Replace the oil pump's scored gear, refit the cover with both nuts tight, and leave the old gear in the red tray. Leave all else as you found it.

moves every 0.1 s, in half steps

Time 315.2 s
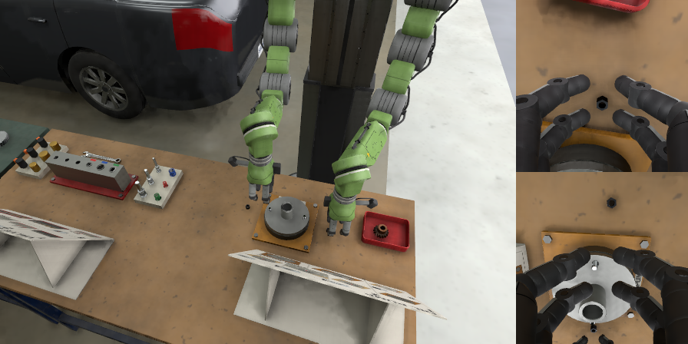C549 R492692396501600500521500598020t519482646i518518646m482517646r482482646e507652468 L548711377500600500487500401022t518519647i518481647m482481647r482519647e589654442

R403518544501488502500
R416538539501490502500t500499500i500501500
R447564524501492502500
R477582512
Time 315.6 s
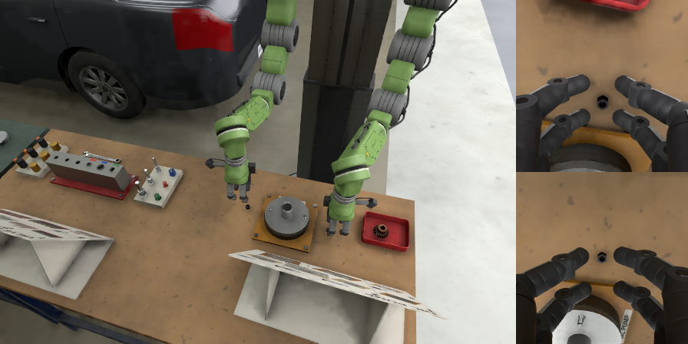C549 R477702402501600500514500599022t519481646i518519646m482519646r482481647e503655473 L548711377500600500487500401022t518519647i518481647m482481647r482519647e589654442

R495570504
R503546501
R504520500
R503506503
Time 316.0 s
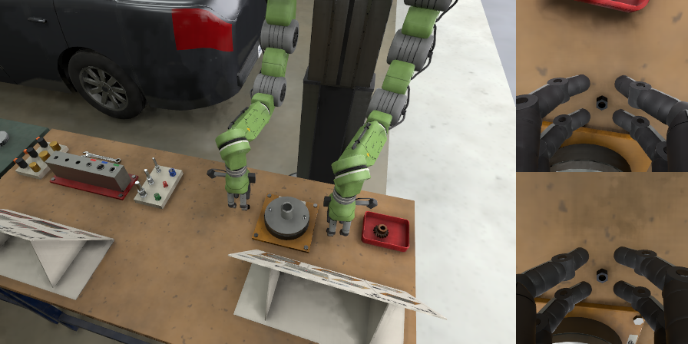C549 R477711402500600500514500599022t519481646i518519646m482519646r482481647e503657474 L548711377500600500487500401022t518519647i518481647m482481647r482519647e589654442

hold
hold
R502512499500498500500 L501512502
R504524498 L502524499
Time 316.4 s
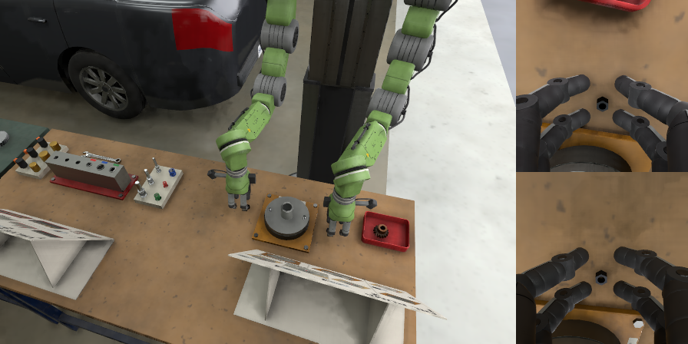C549 R477713402500600500513500599022t519481646i518519646m482519646r482481647e503658474 L548713377500600501487501401022t518519647i518481647m482481647r482519647e589654442

R504526500500498500500 L503528501
R503522501 L501520502
R503512501 L501512502
hold
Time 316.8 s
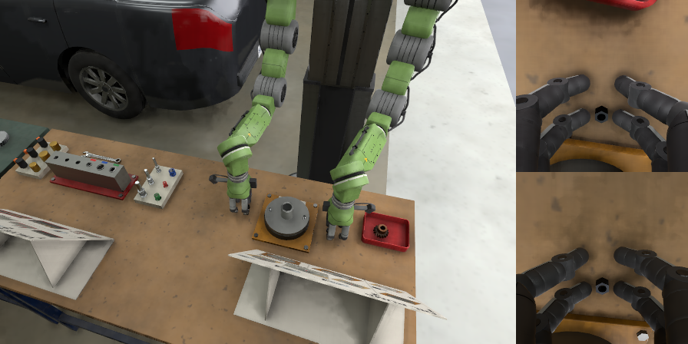C549 R477717402500600500513500599022t519481646i518519646m482519646r482481647e503658475 L548717377500600500487500401021t518518647i518481647m482481647r482518647e589655442

hold
Rt500502500i500498500m500498500r500503500 Lt500497500i500503500m500503500r500497500
Rt500504500i500496500m500495500r500505500 Lt500494500i500505500m500505500r500495500
Rt500504500i500496500r500505500 Li500505500m500505500
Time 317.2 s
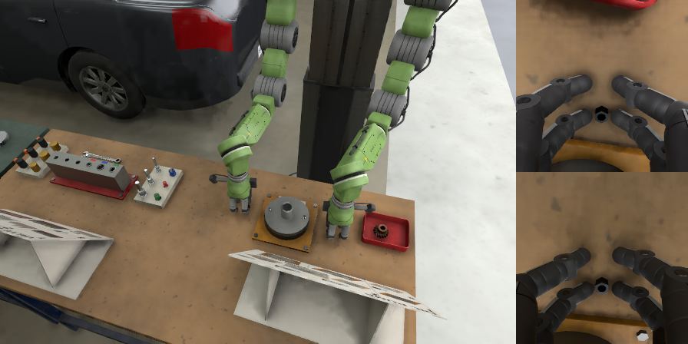C549 R477717402500600500513500599017t519484646i518517646m482516646r482484647e504658475 L548717377500600500487500401014t518515647i518484647m482484647r482516647e589655442

Rt500504500i500495500m500495500r500505500 Lt500494500i500505500m500505500r500495500
Rt500504500i500495500m500495500r500505500 Lt500494500i500505500m500505500r500495500
Rt500504500i500495500m500495500r500505500 Lt500494500i500505500m500505500r500495500
Rt500504500i500495500m500500499r500500499 Lt500494500i500505500m500500499r500499500
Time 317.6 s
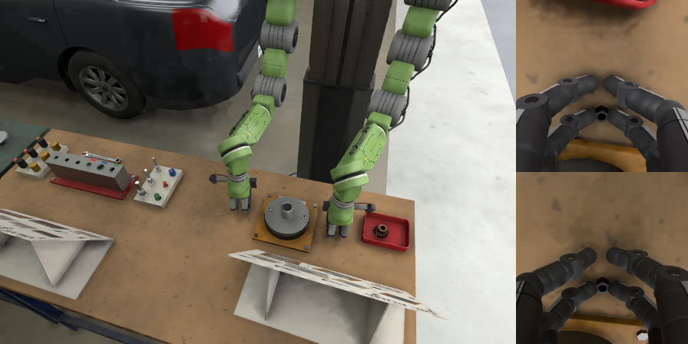C549 R477717402500600500513500599007t519488646i518511646m482513647r482487648e503658475 L548717377500600500487500401002t518508647i518490647m482487647r482513647e589655443

Rt500504500i500495500m500501499r500500499 Li500505500m500500499
R501500502t500504500i500495500 Li500505500
Rt500504500i500495500 Lt500497498i500505498m500507498r500493498
Rt500504500 Lt500492495i500511494m500514495r500486494
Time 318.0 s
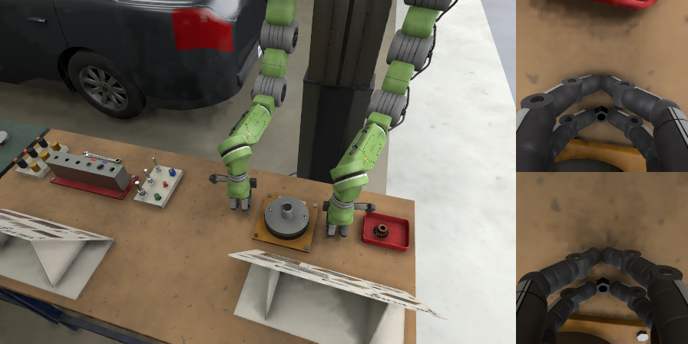C549 R477717402500600500513500599000t519493647i518507647m482515646r482487647e504659475 L548717377500600500487500401000t518505647i518493647m482487647r482513647e589655443

Rt500502499i500496498m500495499r500505498 Lt500487493i500518490m500521491r500479490
R501498502i500496497m500495498r500506498 L503498501t500487493i500518490m500521490r500478490
R501492502 L501490502
R501480502t500503499i500495498m500494499r500506499 L501480502
